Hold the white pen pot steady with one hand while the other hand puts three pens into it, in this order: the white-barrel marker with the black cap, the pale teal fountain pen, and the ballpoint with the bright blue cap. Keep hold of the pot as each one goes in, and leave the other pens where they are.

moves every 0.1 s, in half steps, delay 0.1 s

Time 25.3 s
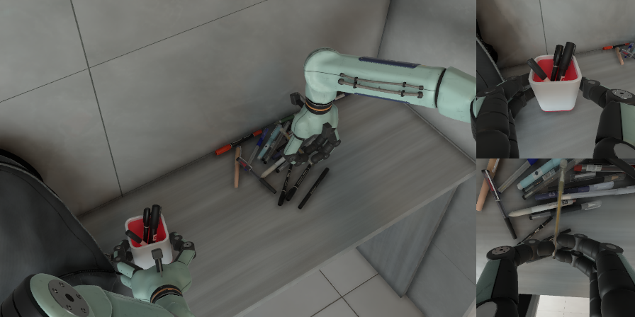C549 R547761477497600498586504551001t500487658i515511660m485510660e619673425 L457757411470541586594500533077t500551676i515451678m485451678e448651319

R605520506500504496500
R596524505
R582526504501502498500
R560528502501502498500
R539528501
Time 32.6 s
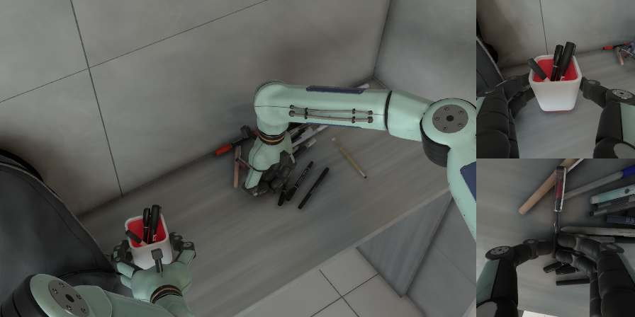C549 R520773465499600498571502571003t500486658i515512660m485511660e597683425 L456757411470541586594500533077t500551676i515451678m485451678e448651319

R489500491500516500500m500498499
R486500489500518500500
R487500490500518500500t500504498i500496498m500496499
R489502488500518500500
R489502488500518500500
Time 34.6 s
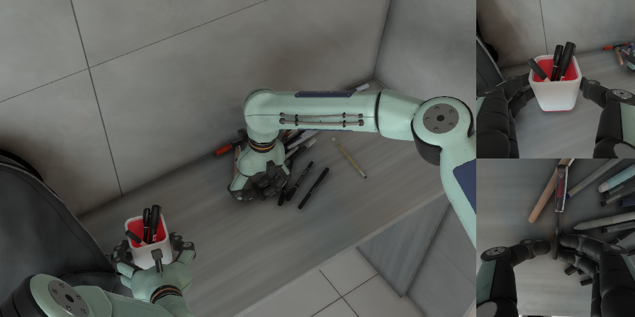C549 R515774460498600498587502550014t500480658i515517659m485516659e593681424 L456757411470541586594500533077t500551676i515451678m485451678e448651319

Rt500506501i500496501m500496501
Ri500496501
Rt500505500i500495500m500495500
Rt500499500i500500501m500495500
Rt500502498i500498499m500498499
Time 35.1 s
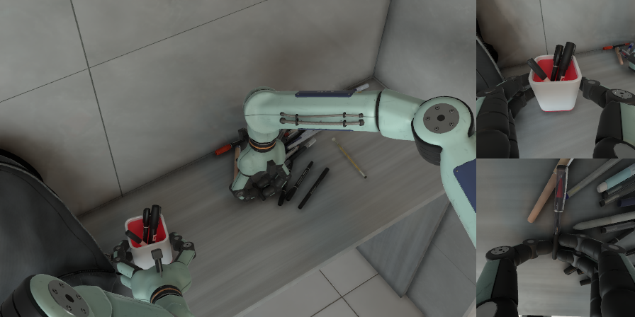C549 R515774460499600499587502550006t500485659i515514660m485513660e593681424 L456757411470541586594500533077t500551676i515451678m485451678e448651319

Rt500505496i500496497m500496497
Rt500509494i500493496m500495496
Rt500508495i500494497
Rt500508496i500494498m500494498
hold
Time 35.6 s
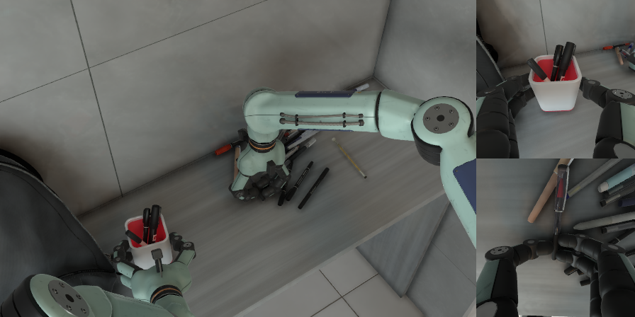C549 R515775460498600498587502550004t500486657i515513659m485512659e593681424 L456757411470541586594500533077t500551676i515451678m485451678e448651319

Rm500494497
Ri500493497
hold
R501498498
R501494498
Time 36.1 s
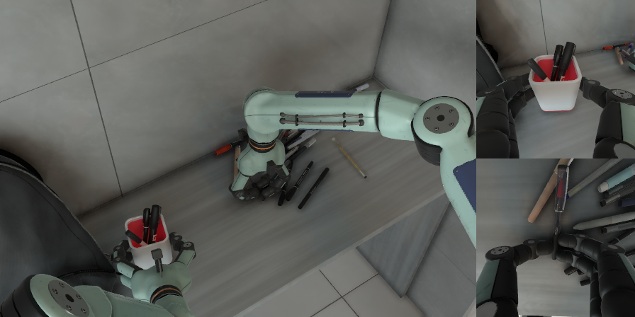C549 R515775460498600498587502550004t500486658i515513659m485511659e593681424 L456757411470541586594500533077t500551676i515451678m485451678e448651319

R500488500
R499482502
R499478502
R500474500
R500472500
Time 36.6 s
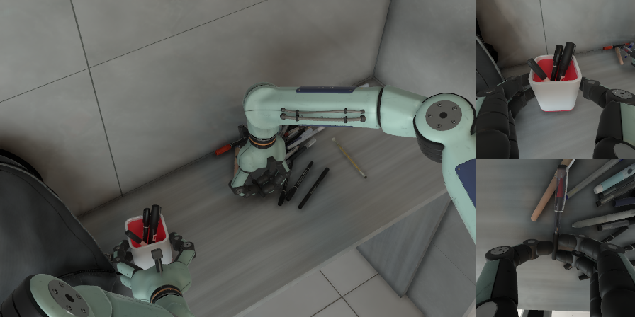C549 R515770460498600498587502550004t500486658i515513659m485511659e593679424 L456757411470541586594500533077t500551676i515451678m485451678e448651319

R500472500e506490499
R500482500
hold
R500500500
hold
R505498496
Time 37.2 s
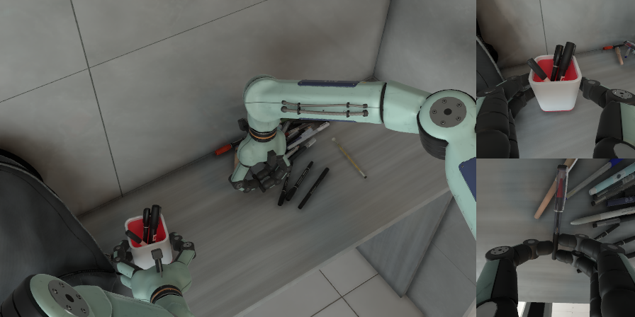C549 R515766460498600498587502550004t500486658i515513659m485511659e594676423 L456757411470541586594500533077t500551676i515451678m485451678e448651319

R526484474500490500500
R551468449500480500500
R564464436500476500500
R564472431500474500500
R563486433501474498500e571468495
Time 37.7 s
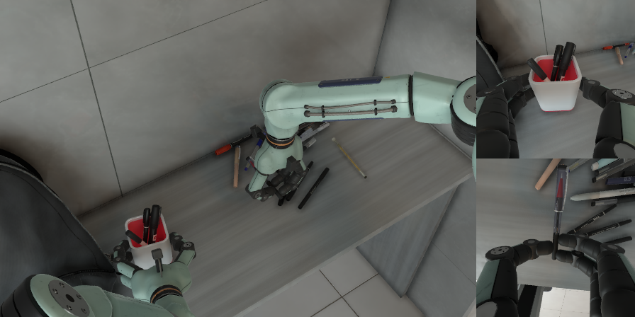C549 R525760450498600499579502561004t500486658i515513659m485511659e605668423 L457757411470541586594500533077t500551676i515451678m485451678e448651319

R563500433499474497500
R562518435498474499500
R558532437498476499500
R551538445499480497500e542510500
R541536457499484497500 Lt500485499i500513498m500513498
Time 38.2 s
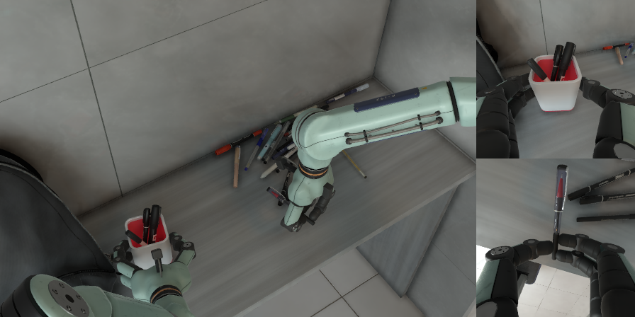C549 R541764433499600500563500578004t500486658i515513659m485511659e623662422 L456757411470541586594500533077t500551676i515451678m485451678e448651319

R528534470498488499500
R516530482
R505526492498498499500
R503522499
R500516500
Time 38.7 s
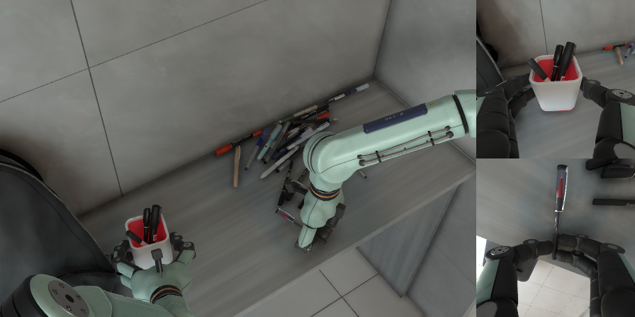C549 R546772427501600500557500582004t500486658i515513659m485511659e627666423 L456757411470541586594500533077t500552677i515452678m485452678e448651319

R500512500
hold
hold
hold
Rt500504498i500496498m500497498
Rt500500501i500499500m500499500
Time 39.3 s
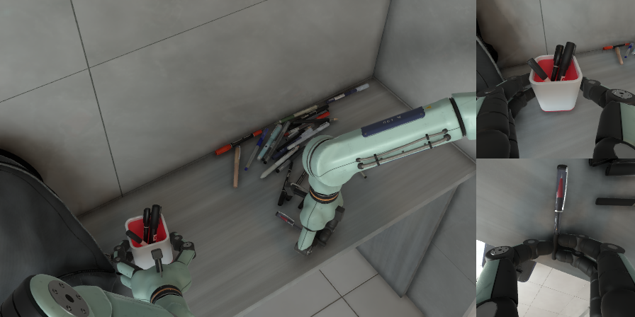C549 R546774427501600499557500582004t500486658i515513659m485512659e627668423 L457757411470541586594500533077t500552677i515452678m485452678e448651319

Rt500499500i500501500m500501500
hold
Rt500499499i500501500m500501500
Ri500501499m500501499
Rt500495499i500505499m500506499
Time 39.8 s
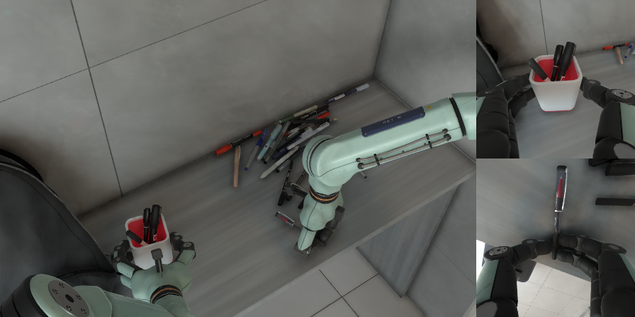C549 R546774427501600499557500582008t500483658i515514660m485513660e627668423 L457757411470541586594500533077t500552677i515452678m485452678e448651319

Rt500494500i500506500m500508500
hold
Ri500503501
hold
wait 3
R500486500
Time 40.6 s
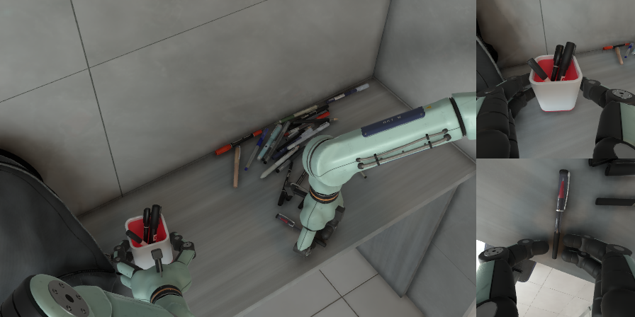C549 R546774427501600499557500582021t500477658i515520660m485521660e627668423 L457757411470541586594500533077t500552677i515452678m485452678e448651319

R500470500502498501500
R498456503e511476493
R497456505501498503500
R497472505
hold
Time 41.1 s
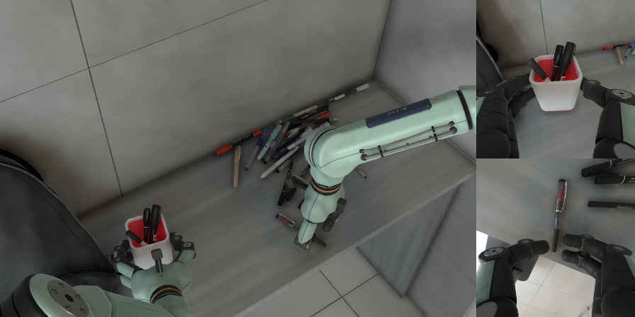C549 R546766428499600501556500583021t500477658i515521660m485521660e629663422 L456757411470541586594500533077t500552677i515452678m485452678e448651319

hold
R500500500
R501496503502500501500t500503500i500498500m500499500
R492482516505496508500t500506500i500495500m500495500
R481468535508492514500
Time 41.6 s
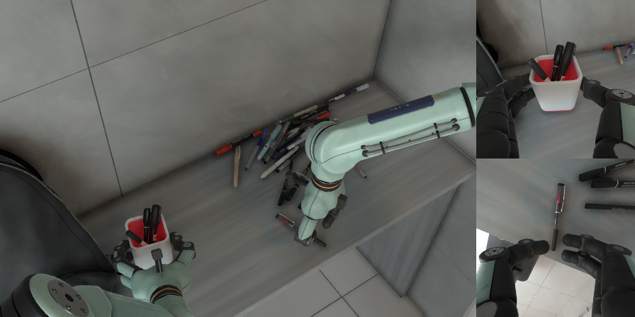C549 R546764428498600501556500583018t500479658i515520660m485521660e629662421 L456757411470541586594500533077t500552677i515452678m485452678e448651319

R469464554511488521500t500504500i500495500m500495500
R461470566515486526500t500503500i500495500m500495500e537528502
R460476572517484529500e540542504
R459480573519482531500t500499500i500499500m500499500e539550505
R458482575520482532500t500501499i500498499m500498499e536556506
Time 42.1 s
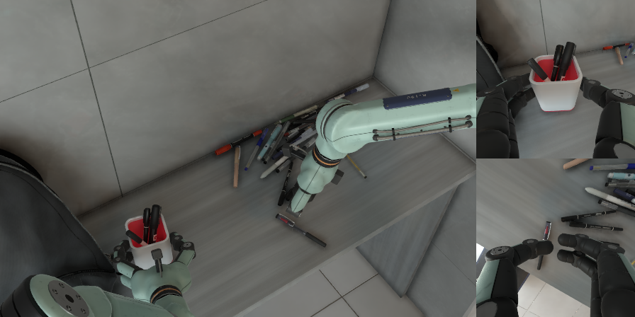C549 R536756445477597511545500590005t500485658i515513660m485513660e636666421 L457757411470541586594500533077t500552677i515452678m485452678e448651319

R456488574519482531500t500502500i500499500m500499500e534568507
R458498575519484531500t500501500
R457510577520484532500t500500501
R457522577519482533500t500501500e520604503
R458530575518482532500e506618501
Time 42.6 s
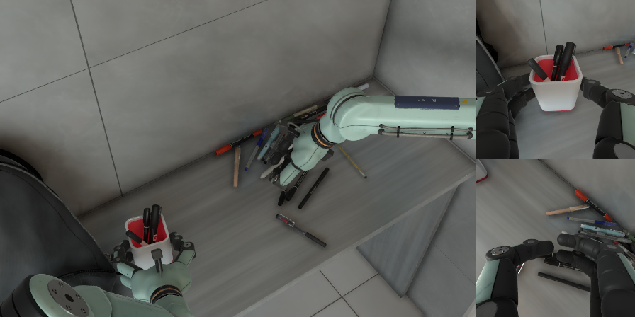C549 R524755465449584520530495595004t500486658i515512660m485512660e643684423 L456757411470541586594500533077t500552677i515452678m485452678e448651319

R458532575519484531500t500501500e498622496
R456532574520484532500
R459532569519484531500
R463530564516486527500
R472522549513490520500
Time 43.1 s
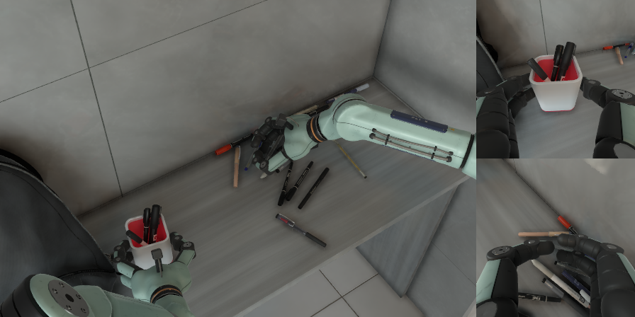C549 R513763484426564522517486598003t500487658i515512660m485512660e640713422 L457757411470541586594500533077t500552677i515452678m485452678e448651319

R486512522507496511500
hold
hold
hold
hold
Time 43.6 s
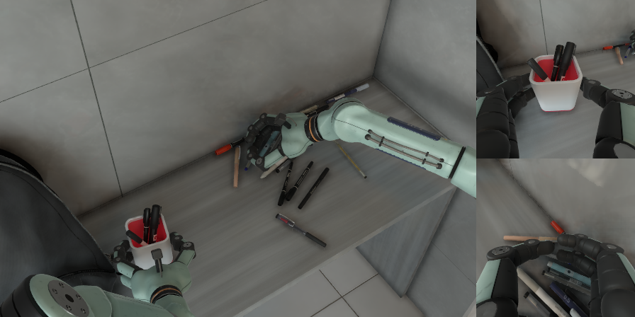C549 R510764489421558522515483597003t500487658i515512660m485512660e636722421 L457757411470541586594500533077t500552677i515452678m485452678e448651319

R499508502t500501500i500498500m500499500
R501518503t500505500i500495500m500496500
R501520503m500496500
R501516503m500495500
R502510504t500500499i500499499m500499499
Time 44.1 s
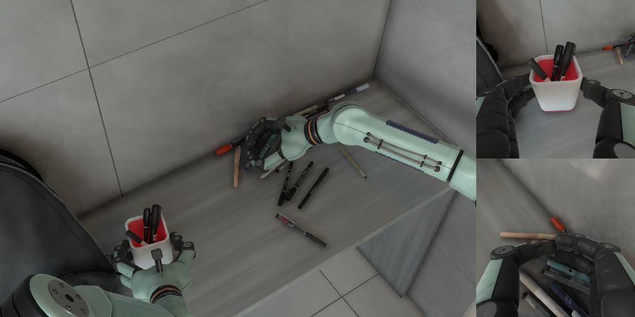C549 R510768489421558522515483597000t500491658i515508660m485509660e636724420 L456757411470541586594500533077t500552677i515452678m485452678e448651319

R503508507t500502499i500497499m500498499
R505506510t500505497i500495498m500497498
R507504511m500496498
R507504511t500503499i500498499m500498500
R508504514t500500501i500500501m500501501
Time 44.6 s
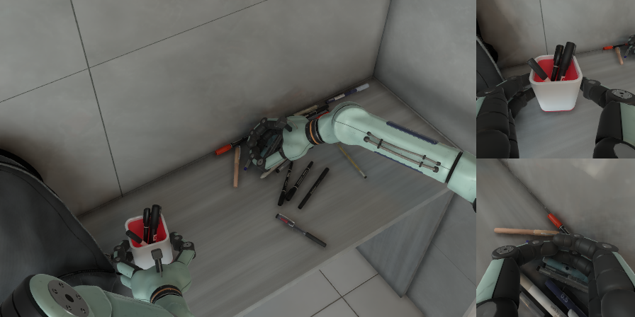C549 R511770492421558522515483597000t500493657i515505659m485506658e635726420 L456757411470541586594500533077t500552677i515452678m485452678e448651319

R506504513i500500501
R505502510
R501502503i500500499
R497500493t500501499i500499499m500499500
R494500487t500502499
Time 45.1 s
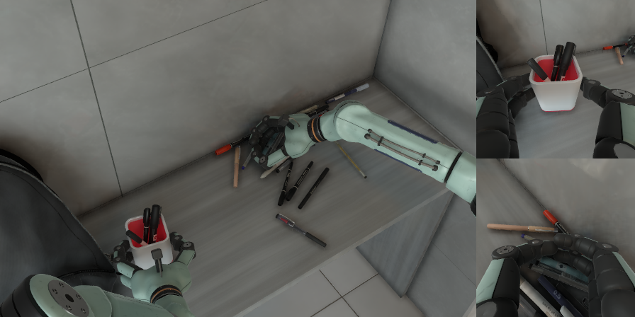C549 R512771494421558522515483597000t500492658i515506660m485507660e634726420 L457757411470541586594500533077t500552677i515452678m485452678e448651319

R494502487
R492502486i500498499m500498499
R492502486e502506497
Rt500502499
R499502497t500502498i500497498m500498499
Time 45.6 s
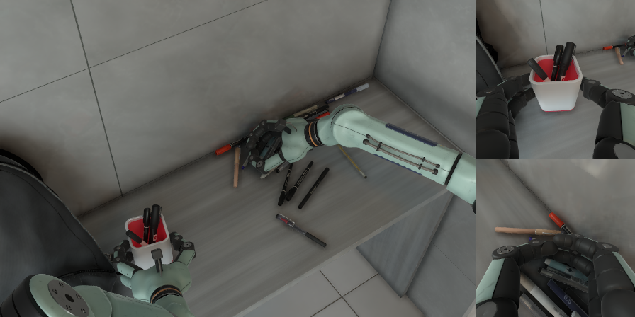C549 R510771490421558522515483597000t500493658i515506660m485507659e635726420 L457757411470541586594500533077t500552677i515452678m485452678e448651319

Rt500503498m500497499
Rt500501500i500499500m500499500
Rt500499500
Ri500499500m500500501
R506502499i500500499
R511502497t500501500m500499500
R513502499m500499500
R513502499i500499500
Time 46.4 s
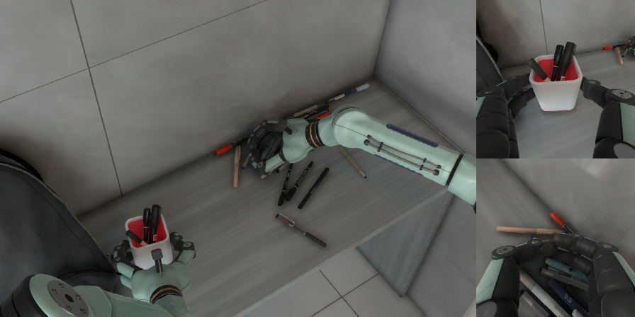C549 R511771490421558522515483597000t500492658i515506660m485507660e636727419 L456757411470541586594500533077t500552677i515452678m485452678e448651319

R513502499i500499500
R514502500
R514502500
R515502498
R514502497
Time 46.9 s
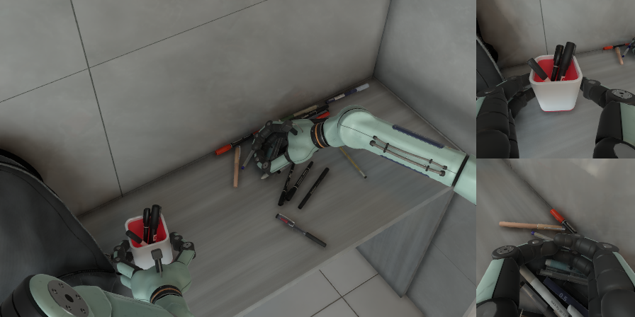C549 R514771489421558522515483597000t500492658i515506660m485507660e639727419 L456757411470541586594500533077t500552677i515452678m485452678e448651319

R513502499
R514502500
R514502500
hold
hold
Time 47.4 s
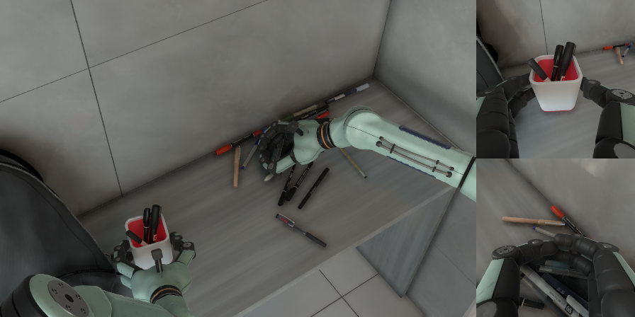C549 R518771489421558522515483597000t500492658i515506660m485507660e642727418 L457757411470541586594500533077t500552677i515452678m485452678e448651319

hold
hold
R497496498
R493490496
R494482494
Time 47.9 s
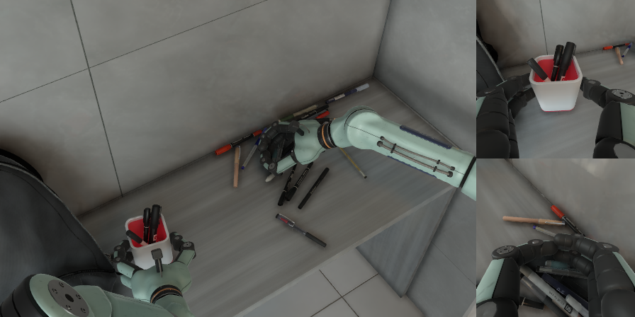C549 R518770489421558522515483597000t500492658i515506660m485507660e642727418 L457757411470541586594500533077t500552677i515452678m485452678e448651319

R500482493
R505486492
R510492487
R514496485
R514500485
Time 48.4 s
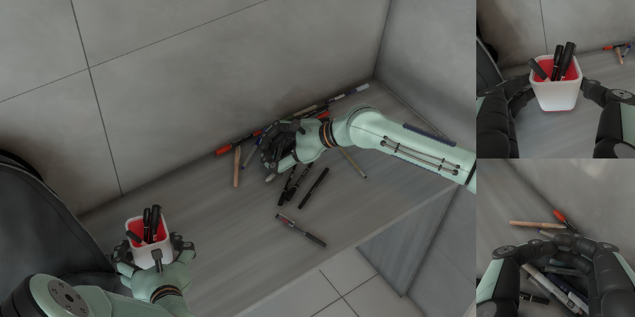C549 R519767486421558522515483597000t500492658i515506660m485507660e644724418 L456757411470541586594500533077t500552677i515452678m485452678e448651319

R512506489
R509510494
R506510499
R504510505
R505508510e498514496
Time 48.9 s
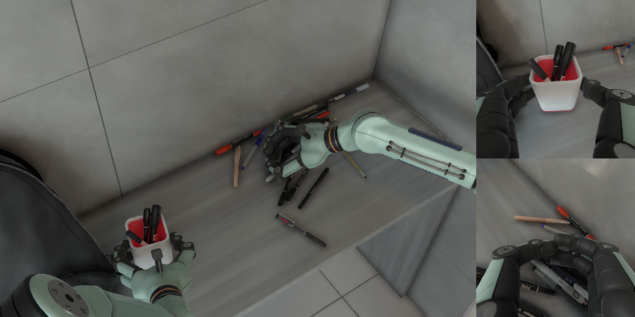C549 R521769484421558522515483597000t500492658i515506660m485507660e648725417 L456757411470541586594500533077t500552677i515452678m485452678e448651319

R507506511
R509504512
R508502514
R508504514
R506506513
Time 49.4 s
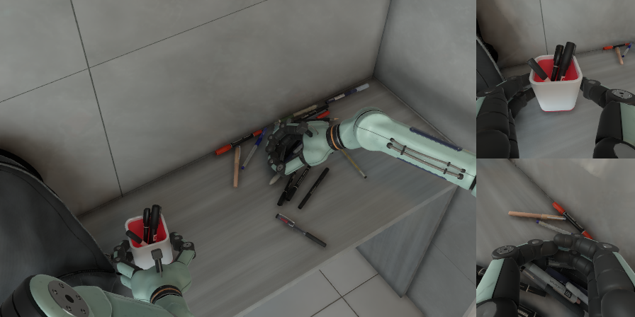C549 R523770488421558522515483597000t500492658i515506660m485506660e647727416 L456757411470541586594500533077t500552677i515452678m485452678e448651319

R502506504
R497504493m500501500
R496504488
R494504487
R492502486
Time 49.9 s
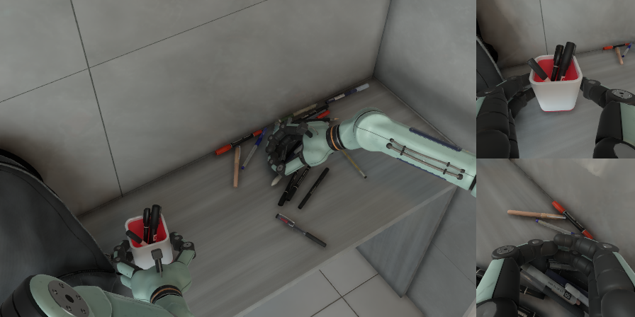C549 R523771487421558522515483597000t500493658i515506660m485508660e647727416 L457757411470541586594500533077t500552677i515452678m485452678e448651319

R492502486
R495502490m500499500
hold
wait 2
R498502503
R495502508
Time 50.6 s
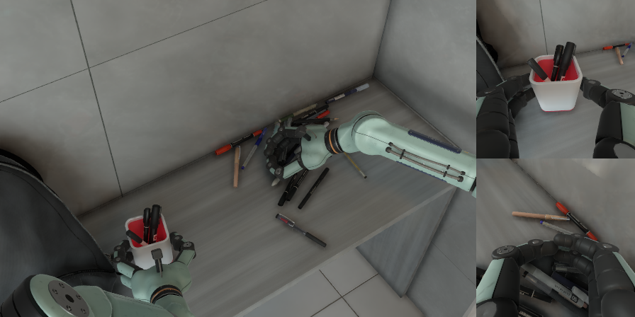C549 R522771485421558522515483597000t500493658i515506660m485508660e647727416 L457757411470541586594500533077t500552677i515452678m485452678e448651319

R493500512
R493500512
R493500512
R494500510
R499500506
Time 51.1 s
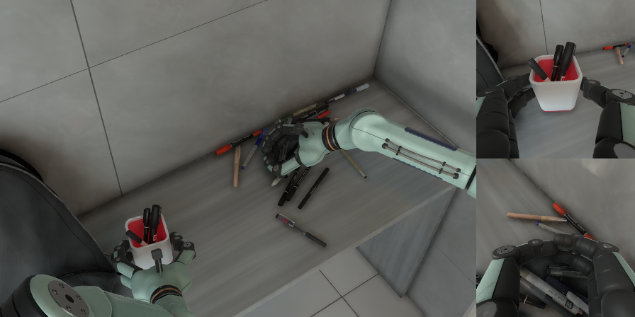C549 R520771488421558522515483597000t500493658i515506660m485506659e644727417 L456757411470541586594500533077t500552677i515452678m485452678e448651319

hold
R507500497
R510502492
R512502491
R511502490
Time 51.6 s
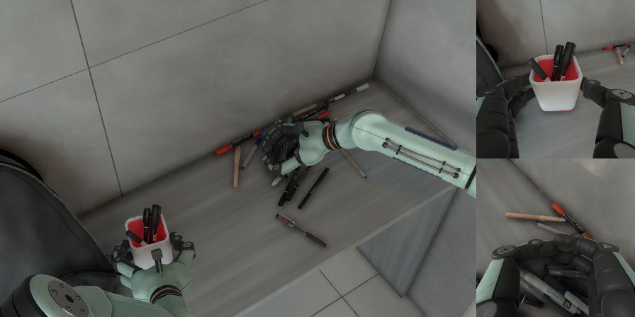C549 R521771488421558522515483597000t500493658i515506660m485507660e645727417 L456757411470541586594500533077t500552677i515452678m485452678e448651319

R511502490
R511502490
hold
hold
hold
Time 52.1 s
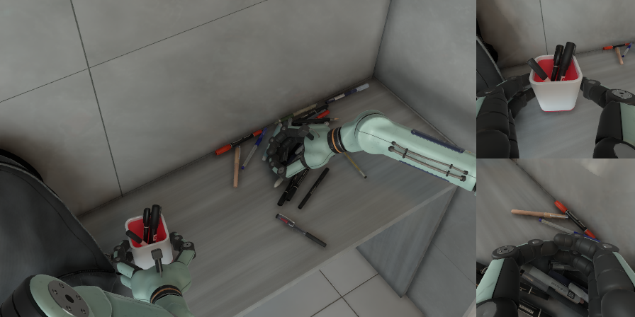C549 R523771486421558522515483597000t500493658i515506660m485507660e648726416 L457757411470541586594500533077t500552677i515452678m485452678e448651319

hold
R496492502
R492480505e493494503
R491470504
R493472503501498498500
R496482502
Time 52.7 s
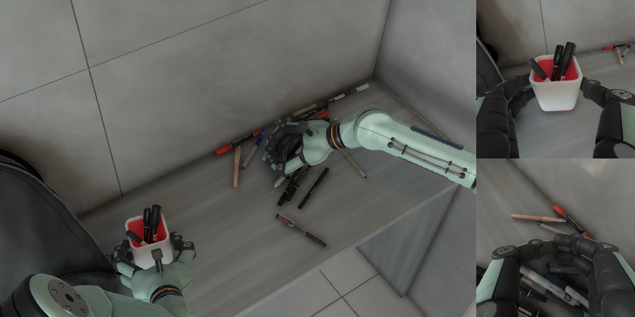C549 R522767486421558522515483597000t500493658i515506660m485507660e647725417 L457757411470541586594500533077t500552677i515452678m485452678e448651319

hold
hold
hold
hold
R500490500504496493500t500499500i500501500m500501500
R499484502507490485500t500494500i500506500m500505500
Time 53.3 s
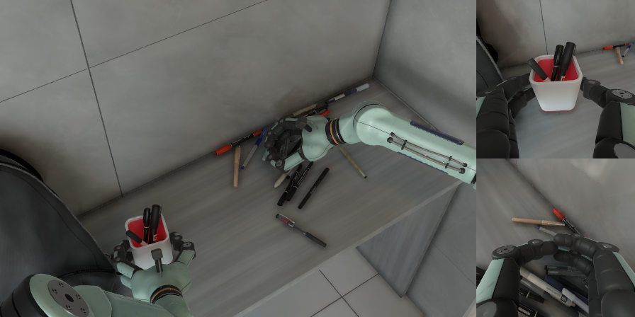C549 R522765487422559521513482597000t500493658i515506660m485507660e647723418 L456757411470541586594500533077t500552677i515452678m485452678e448651319

R498486503510486480500t500489500i500511500m500510500
R498496503511482474500t500488500i500512500m500511500
R496498502512480472500
R498500503512480472500
R498502503514480471500
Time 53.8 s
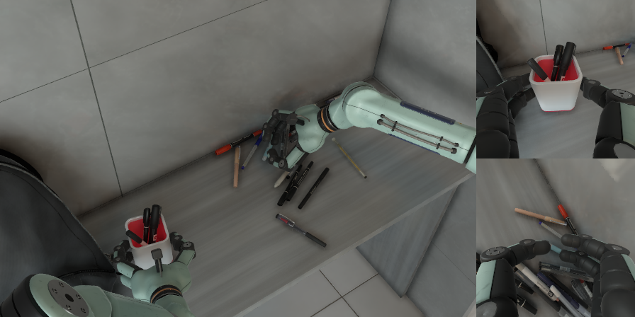C549 R521763487432572517494472596016t500480658i515519660m485518660e641713422 L456757411470541586594500533077t500552677i515452678m485452678e448651319

R498500503514480471500
R496500502514480471500
R498500503514480471500e456468510
R498500503514480471500
R498500503514480473500
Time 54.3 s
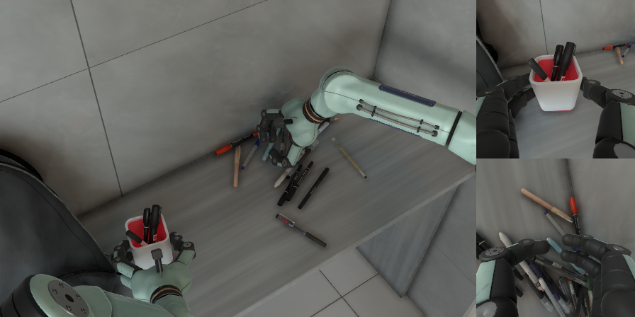C549 R522764488450585516468465588018t500479658i515519660m485519660e630703426 L456757411470541586594500533077t500552677i515452678m485452678e448651319

R496500502514480473500
R498502503514482471500
R496500502514480471500
R496502502514480471500
R496504502514480471500
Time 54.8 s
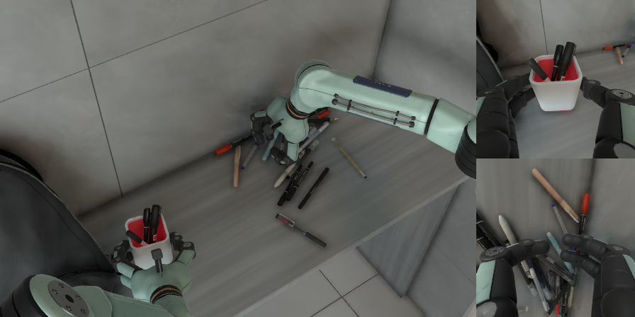C549 R521764489470593519443466575018t500479658i515519660m485519660e618695427 L456757411470541586594500533077t500552677i515452678m485452678e448651319

R496502502515480472500
R497500501515480472500
R499500502514482471500e453492496
R496502502512482472500
R496506500512480472500
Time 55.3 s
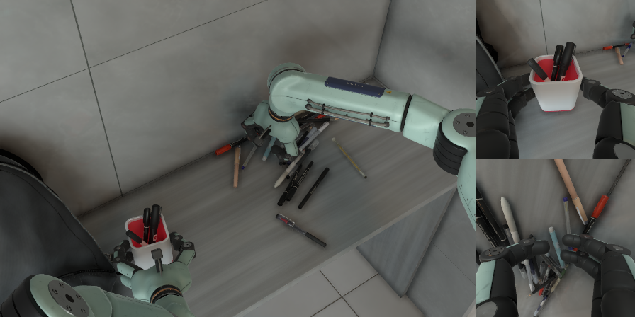C549 R521765490491596528423475559018t500479658i515519660m485519660e606691427 L457757411470541586594500533077t500552677i515452678m485452678e448651319

R497502501515480472500
R497502501514482473500
R499500502508488484500
hold
R500500500
